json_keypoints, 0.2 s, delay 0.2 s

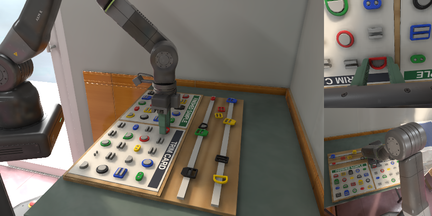R 538 -157 36, -1 0 -100, 44 90 0, 33. Camera 430 -854 439, 13 89 -43, 99 -15 -2
{"arm": {"points": [539.0, -157.1, 156.3, 526.4, -181.1, 36.4, 549.8, -133.6, 36.2]}}

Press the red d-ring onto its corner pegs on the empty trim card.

{"arm": {"points": [538.6, -156.9, 147.5, 527.9, -177.2, 27.7, 547.7, -137.1, 27.4]}}
